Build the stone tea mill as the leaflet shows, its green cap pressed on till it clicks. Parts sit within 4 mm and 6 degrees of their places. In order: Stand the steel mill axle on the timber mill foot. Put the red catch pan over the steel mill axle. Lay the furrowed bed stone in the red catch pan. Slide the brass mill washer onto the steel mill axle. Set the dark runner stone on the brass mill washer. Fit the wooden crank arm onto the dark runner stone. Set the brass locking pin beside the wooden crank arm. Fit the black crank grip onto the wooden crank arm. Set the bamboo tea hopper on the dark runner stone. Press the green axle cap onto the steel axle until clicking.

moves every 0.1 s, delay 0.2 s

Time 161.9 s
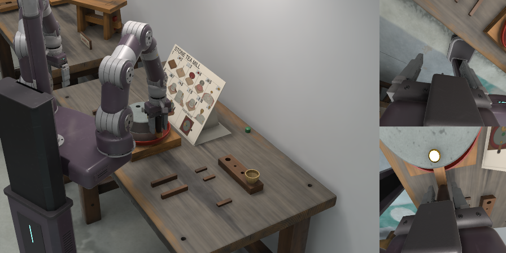C533 R469813724499600501586500552044e456696690 L363787777500600500581500441094e363679730

hold
hold
R500492499
R500484499
R500475498
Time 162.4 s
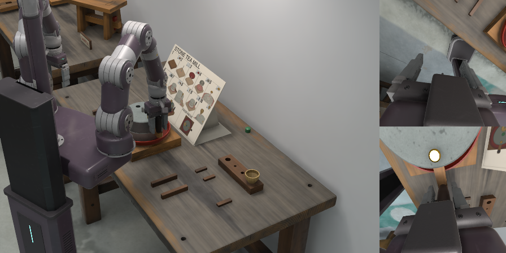C533 R469813724499600501586500552044e456696690 L363787777500600500581500441094e363679730

R500468498
R501465498
R506465496500500500504
R519471489
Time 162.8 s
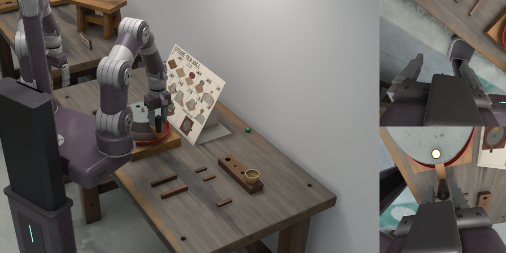C533 R469803724499600502586500552044e454690684 L363787777500600500581500441094e363679730

R533480481499500500506
R547491474
R555501469499500500506
R558508467
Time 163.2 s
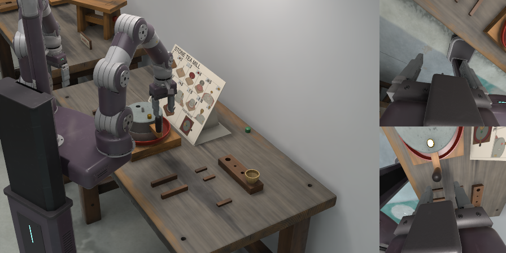C533 R477790720499600502586500551054e454684676 L363787777500600500581500441094e363679730

R558512468499500499507
R556515468
R556517468499500498505
R555519469
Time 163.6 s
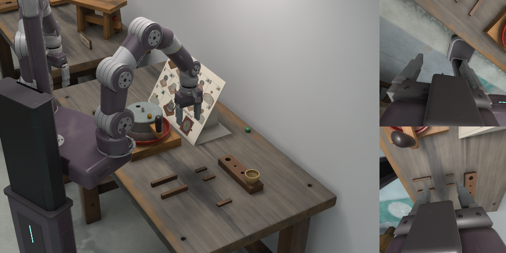C533 R501793707498600501586501552067e467687673 L363787777500600500581500441094e363679730

R555521469
R554523469
R553525469499500498500
R553527469
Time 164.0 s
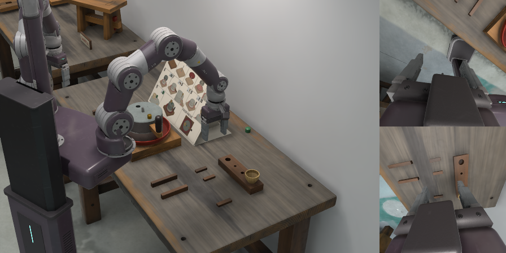C533 R525801694498600501586501552072e483695670 L363787777500600500581500441094e363679730

R550529471
R543532475
R533532480
R520526488
